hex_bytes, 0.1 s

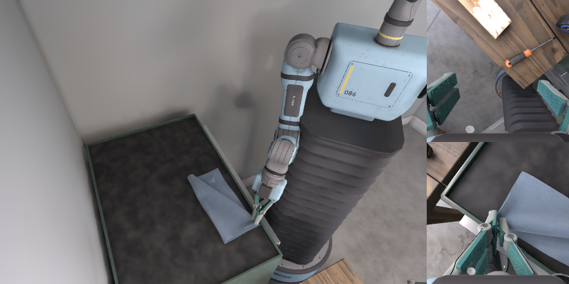R 158 786 416, -20 92 -34, -86 0 50, 1. L 503 676 150, 0 100 0, -94 0 34, 120. Camera 833, 2 74 68, 100 -3 0

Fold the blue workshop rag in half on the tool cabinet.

7DD7E08157F27E57FDFFE800800800800800800000
